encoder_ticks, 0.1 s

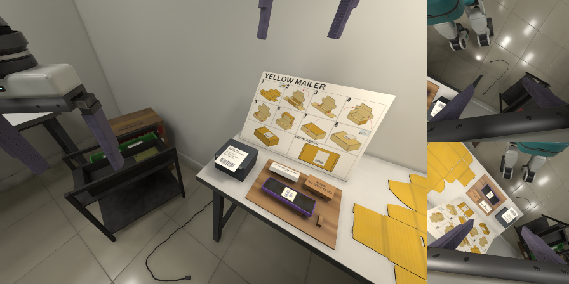R joints 145 -15 146 37 -147 -115 -7, 502 -190 1187, 0 0 -100, 0 100 0, 128. L joints 132 51 -105 111 121 -98 59, 377 228 998, 0 0 -100, 0 100 0, 128. Torso joints 243. Base. Head -4 40. Camera 155 -6 1221, 76 -6 -64, -7 -100 0
3698,1874,3714,2465,379,742,1971,128,3551,2633,856,3312,3422,929,2715,128,243,0,0,2048,2001,2503

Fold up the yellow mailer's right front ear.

3698,1874,3713,2465,378,741,1971,128,3551,2633,856,3313,3421,930,2715,128,243,0,0,1969,2001,2503
